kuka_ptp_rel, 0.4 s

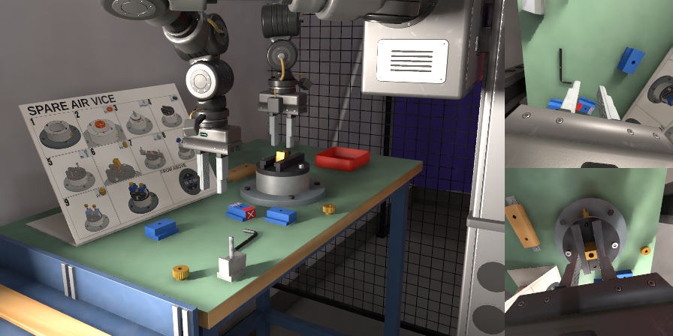R joints 96 2 -110 116 -70 -3 116, 389 -36 131, 0 0 -100, -100 7 0, 32. L joints 96 40 -119 128 -67 -12 -101, 396 270 107, 0 0 -100, 99 -10 0, 32. Torso joints 834. Base. Camera -156 1120 427, 46 -84 -27, -88 -47 -2

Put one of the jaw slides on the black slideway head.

R: PTP_REL {A1 2.36, A2 13.08, A3 -2.79, A4 2.75, A5 1.19, A6 0.74, A7 -24.32}
R: GRIP(39.8)
L: PTP_REL {A1 -0.05, A2 0.19, A3 -0.02, A4 -0.13, A5 0.09, A6 0.01, A7 -0.33}
